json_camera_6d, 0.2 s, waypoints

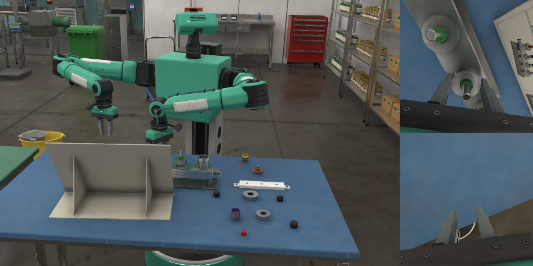R -421 -2 1910, -1 94 34, -93 -13 33, 33. L -161 96 1715, -1 94 34, -64 25 -73, 48. Base. Camera 1634, 2 -94 -34
{"right": {"position": [-0.421, -0.002, 1.910], "rotation": [-0.355, 0.314, -0.881, -0.935, -0.131, 0.330], "gripper": 0.033}, "left": {"position": [-0.161, 0.096, 1.715], "rotation": [0.768, 0.227, -0.599, -0.641, 0.252, -0.725], "gripper": 0.048}, "base": [0.000, 0.000, 0.000]}

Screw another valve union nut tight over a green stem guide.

{"right": {"position": [-0.421, -0.002, 1.909], "rotation": [-0.355, 0.314, -0.881, -0.935, -0.132, 0.330], "gripper": 0.033}, "left": {"position": [-0.161, 0.096, 1.715], "rotation": [0.742, 0.240, -0.626, -0.671, 0.242, -0.701], "gripper": 0.034}, "base": [0.000, 0.000, 0.000]}
